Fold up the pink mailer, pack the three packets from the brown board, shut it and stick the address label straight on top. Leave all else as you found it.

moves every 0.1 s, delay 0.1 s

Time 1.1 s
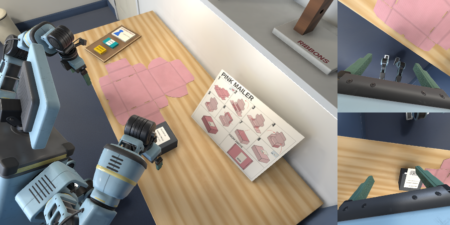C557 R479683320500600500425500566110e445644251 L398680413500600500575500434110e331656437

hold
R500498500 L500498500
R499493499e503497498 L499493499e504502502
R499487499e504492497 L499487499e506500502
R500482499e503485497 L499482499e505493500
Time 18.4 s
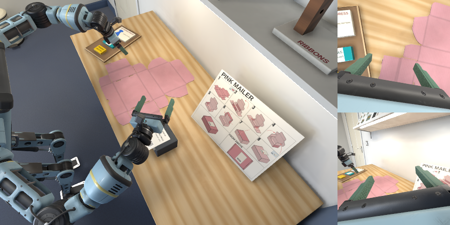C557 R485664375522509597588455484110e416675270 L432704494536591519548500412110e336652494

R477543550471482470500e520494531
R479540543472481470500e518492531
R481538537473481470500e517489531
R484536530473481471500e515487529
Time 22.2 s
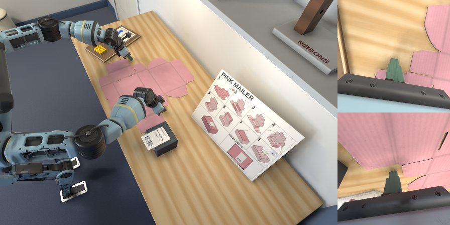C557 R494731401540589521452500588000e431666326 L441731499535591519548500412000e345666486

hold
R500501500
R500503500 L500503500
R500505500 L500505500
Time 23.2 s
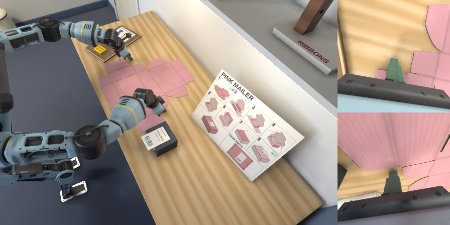C557 R494732401541589522453500588000e431667326 L441732499536591519548500412000e345667486

hold
R494505497 L496503498
R488503493 L490503495500501500500
R482503490499500502500 L483503491500501502500
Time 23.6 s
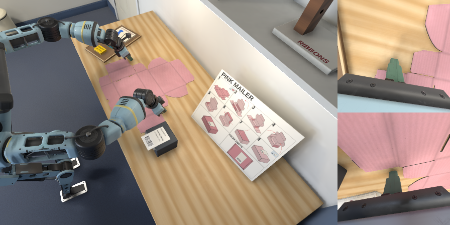C557 R493732400541588522453500588000e431667323 L440732498536591519548500412000e343666487

R477503488498500504500 L477503487499500503500
R471503485497500505500 L471503484498500504500
R466504482497500506500 L466503482498500504500
R463504480497500507500 L463503480497500505500
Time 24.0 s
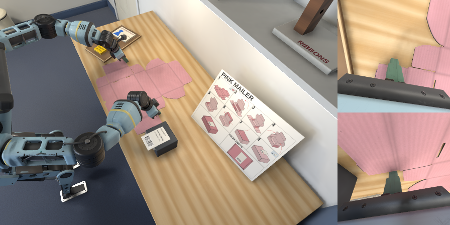C557 R483732395538591520453500588000e432665314 L430732493534592518547500412000e335665494

R462504479497500507500 L462503479497500505500
R463504480497500506500 L463504480497499505500
R462504480496499506500 L463504479497499505500
R461505480496499507500 L461504479497500506500
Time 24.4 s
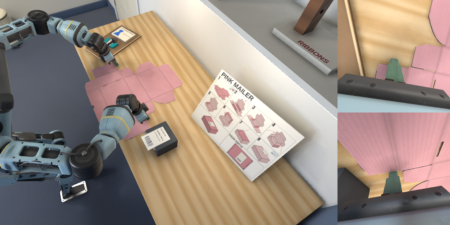C557 R466732386530594516452500588000e431664304 L413732484528595515548500412000e326664499

R463505482496500507500 L462504482498500505500
R471505489497500506500 L472504490498500504500
R481505496 L483504496e493496503
R490504499 L492503500e498496501
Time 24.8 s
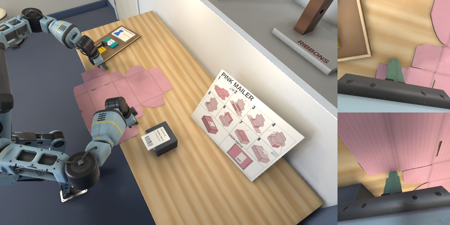C557 R456732381525596514452500588000e431664300 L402732479524596513548500412000e319663502

R494503500 L496502500
R498497501499500502500 L500496502
R501488503 L503487503
R502475502 L503474502
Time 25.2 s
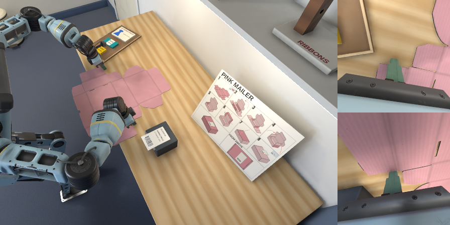C557 R455730382523597512452500588000e431663300 L401730480523596513548500412000e319662503

R499470499 L499469499
R498479499e501486498 L498479499
R499492500e501492501 L499493499
hold
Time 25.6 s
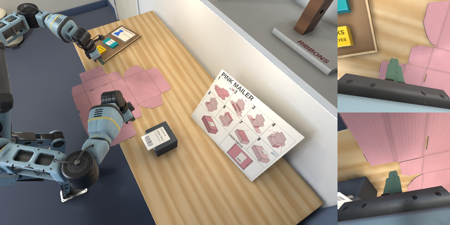C557 R454722381523597512452500588000e431658299 L401721479523596513548500412000e318658503

hold
hold
hold
R504491503499510510530 L501501474502500497540
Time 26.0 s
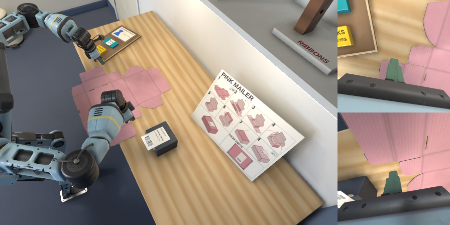C557 R455721381521597512454500589000e431658300 L401721479523596513548500412000e318658503

R507482507498521520500 L502501448503500494540
R508477509498525524500 L502502436504500493540
R508478508498525524540 L501502437504500492540
R507481508498525524540 L501502436504500492540e536506480
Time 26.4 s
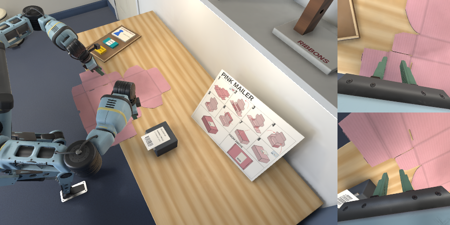C557 R458713385494600507485493599044e433656310 L401722455532593518548500412050e328661499

R506485508498525524540 L501502436504500492527
R505491506498525524537 L502502437504500492500
R504494504498525524500 L501502437504500493500
R503496503498525524500 L501502437505501493500
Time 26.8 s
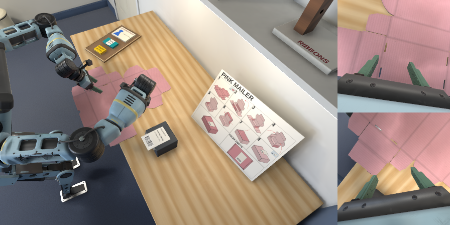C557 R460707388458590514529499596096e432657321 L402722425544587524548500412077e346665485

R503496504498525524500 L501504439504501492500
R503497504498525524500 L501514447503500493500
R502498504498525523500 L501524459503500495500e524513459
R502498504497525524500 L500523477e514504474
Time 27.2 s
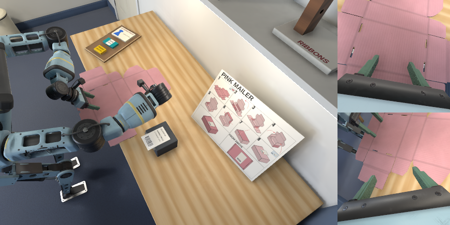C557 R461706389437572531559518579096e431661331 L402729404551581528548500412077e360671466

R503497504498525524500 L500516493e506498489
R502498506498525524500 L500512501
R502499505498525524500e499514496 L501513502
R503498505498525524500e505518471 L503511502500500500500
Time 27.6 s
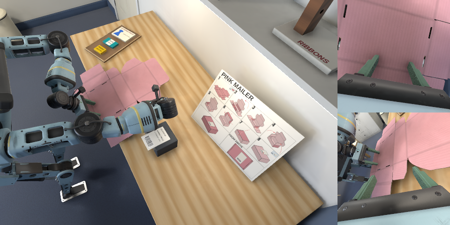C557 R462705392431549554573544553096e428665337 L402734404552581528548500412077e362671463

R503498505498523522500e504521459 L503510502
R493499518499515514500e503518469 L503508502
R482500531 L503505502
R473510526 L502503502
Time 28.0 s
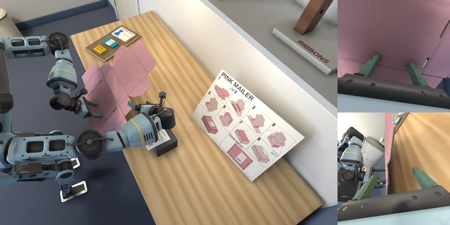C557 R459704399434539565572558539096e430673325 L403737404552581528548500412077e361673463

R470521510
R470526496
R473524491501500500500
R478519496
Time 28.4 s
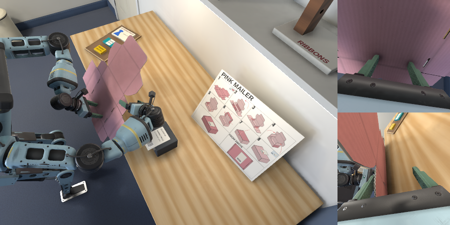C557 R446714400434539565572558539096e428681312 L403737404552581528547500412076e361673463

R485511503
R492505504 L499498500
L498494499
L497491498
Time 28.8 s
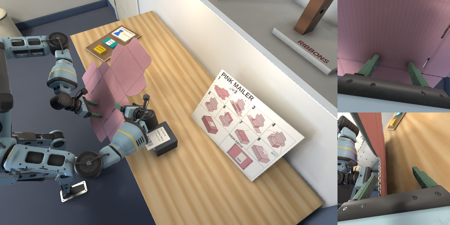C557 R442716401434538565572558539096e427683310 L403736404552581528547500412076e361672463

L498489498
L499482499
L503476501501500499500
L513477507504500493500
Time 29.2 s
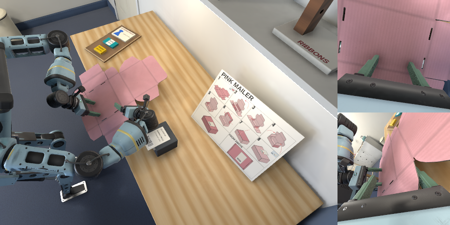C557 R442717401434538565572558539096e427683310 L403727404553580529547500412077e362668463

L524483514508500487500e506480495
L529488516510500485500e508476491
L530491515510500486500e509475488
L530499516506500491500e506480491
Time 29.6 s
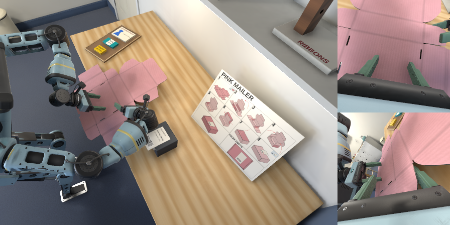C557 R442717401434538565572558539096e427683310 L415723411568563538548502412077e365659460

L529508517e502491497
L518515512
L505520504
L500520500
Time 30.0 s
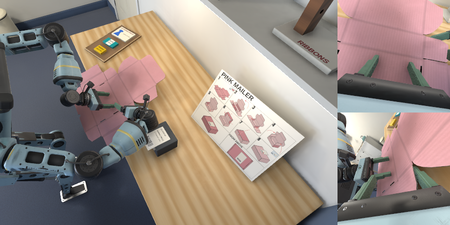C557 R442717401434539564572558539096e427683310 L422728415570561539548501412076e365658460

L498520500
L498517501
L498512501
hold
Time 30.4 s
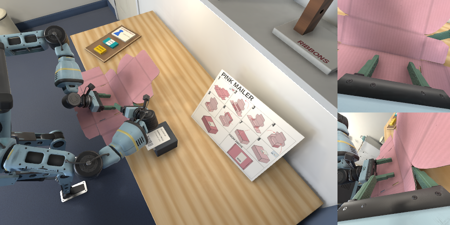C557 R442717401434539564572558538096e427683310 L422730414571560538548500412077e365660459

hold
hold
hold
R494509501508499485488
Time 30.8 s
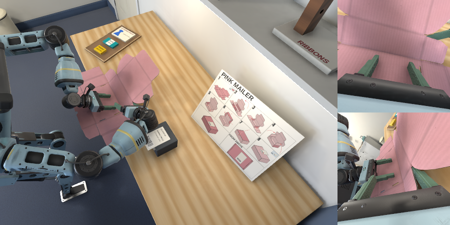C557 R442717401435539565573555539096e427683310 L422730414571559538548500412077e365661459

R489518503516499471468
R491518507520498465500
R495514510519497466465
R496506509513496479500
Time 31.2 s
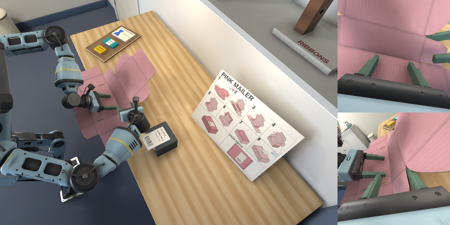C557 R441722404457547577588502547047e424687298 L422730414570560539548500412077e366660459

R493499504506494494479
R491495501504493501500
R488496498503492503485
R486497497502493503500
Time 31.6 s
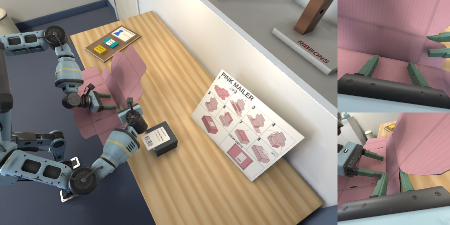C557 R440719403453542578585499552019e423688298 L422730414571559538548500412077e365660459

R483502496500494502494
R482505495499495501500e499499494
R482510495
R481514494495497499500
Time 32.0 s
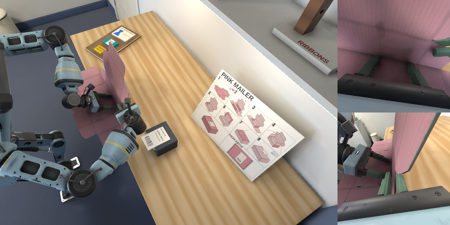C557 R435718401449541576583499556014e423687295 L422730414571559538548500412077e365661459

R479516493493498498517
R483509492495499498500
R484510492497499499500
R489509495
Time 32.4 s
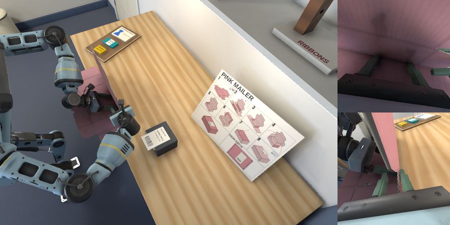C557 R429721398450546574583499556032e421687290 L422730414571559538548500412077e365661459

R496506498499499501496
R507500504501499503500
R516496509503499504509
R523497513502501503500
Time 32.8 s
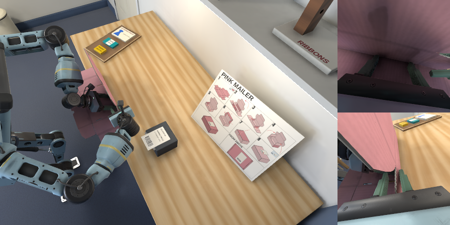C557 R431720400449543575582500557029e422688293 L422730414571559538548500412077e365661459

R525501512500504501540
R523507501498506498500
R519512486494507496540
R514516464486505492500
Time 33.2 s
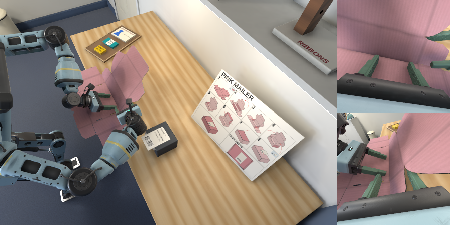C557 R440722400455546577586500550081e423687295 L422730414571559538548500412077e365661459

R509516451481503489500
R502509463486501492500
R496500484495500498496e499488486
R488492497501500501500
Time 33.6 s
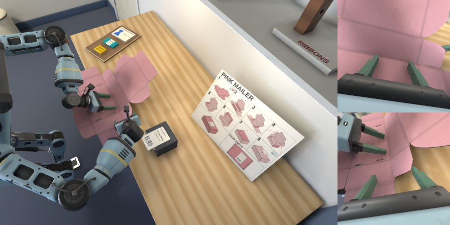C557 R441725385463564568588500548088e422680284 L422730414571559538548500412077e365660459

R482486501504500503482
R477484509507504504500
R476485518508509504490
R479491528507512504500
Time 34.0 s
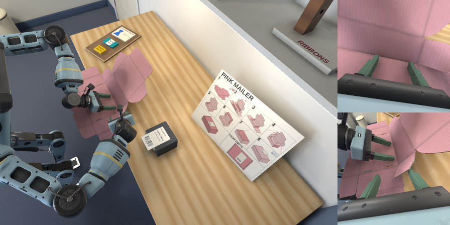C557 R431719390467556576592500539064e420679278 L422730414571559538548500412077e365660459

R486498535506512503460
R495504536504511502460
R504508531502510501460
R511511526501510500464
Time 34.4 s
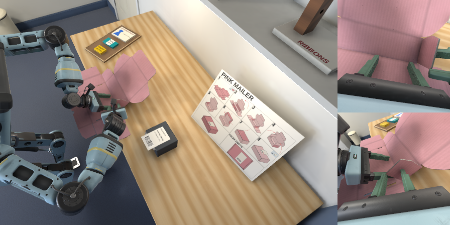C557 R430721404479551583597500524014e421682284 L422730414571559538548500412077e365660459

R514512524500510500500
R515514520500507500500e506502519
R514514517e504504518
R510509510500501499500e502504511
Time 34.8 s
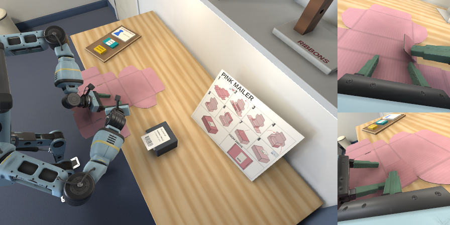C557 R435725411486551585599500516000e423684292 L422730414571559538548500412077e365660459

R503502502e500502502
R498491487499496500500e498496488
R497483472499490500500e497491479
R509483462498486500500e496492479
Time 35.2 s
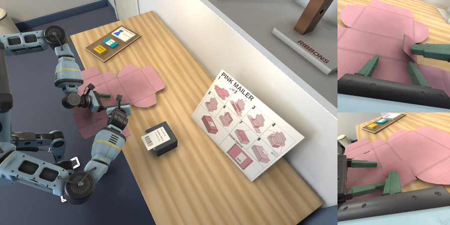C557 R435721404479552583597500525000e423683288 L422730414571559538548500412077e365660459

R518488460497484500500
R516494474498488500500
R506498491
hold
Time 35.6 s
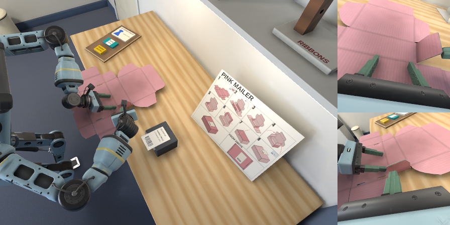C557 R439718395468554578593500538000e422681285 L422730414571559538548500412077e365660459

R501501500
hold
hold
R503492500490508505538
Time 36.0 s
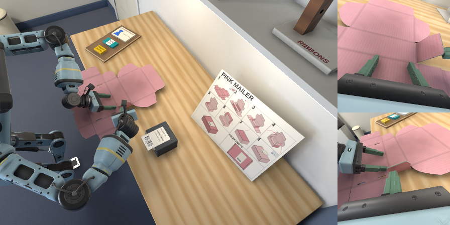C557 R439718395469555578593502537000e422681285 L422730414571559538548500412077e365660459

R504484500479516511500
R505480501474519513500
R504483501473519514500
R504487502472520513500
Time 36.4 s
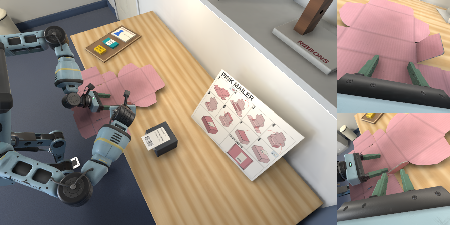C557 R441711395475574563596525509038e427669289 L422730414571559538548500412077e365660459

R503492503472520513500
R503496505472520514500
R502499505473521514500
R502502506472521513500
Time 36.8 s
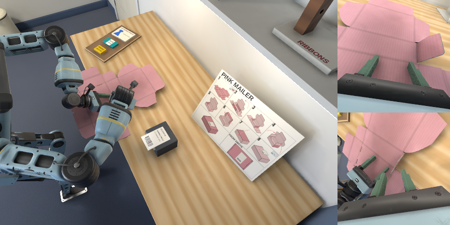C557 R442709396474589536586539467038e432660304 L422730414571559538548500412077e365660459

R502503506472520513500
R501504507472520513500
R501506507473520513500
R501510508475519512500
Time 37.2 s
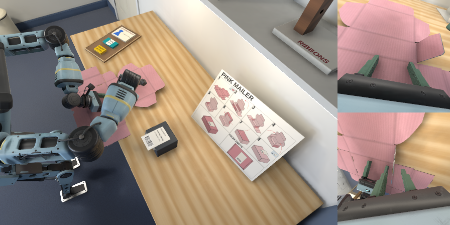C557 R442710399462592507563532430038e432656325 L422730414571559538548500412077e365660459

R502516509478516511500
R502530511486510507500
R502540512
R501532508
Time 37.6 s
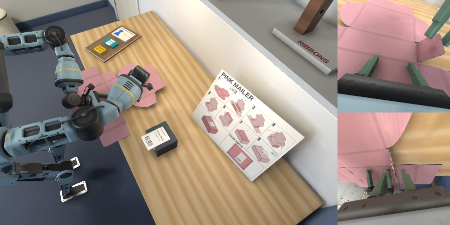C557 R442721403452588494548521415038e427662343 L422730414571559538548500412077e365660459

R502513504
R502502501
hold
hold
